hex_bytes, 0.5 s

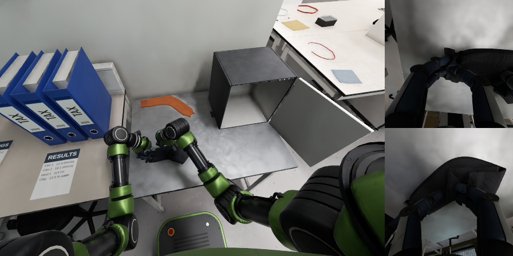R -126 734 373, 0 100 0, 95 0 -30, 26, tips 0 -22 146, 12 21 147, -12 21 147. L -239 757 350, 0 100 0, 96 0 27, 0, tips 0 8 144, 12 -6 147, -12 -7 146. Base. Head -10 55. Camera 1595, 0 82 57, 100 0 0

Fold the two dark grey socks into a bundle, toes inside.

803AA359E81B7FA800CB0800800800800800800800800800800800800800800800FFF800800800800800800800800800800800800800800
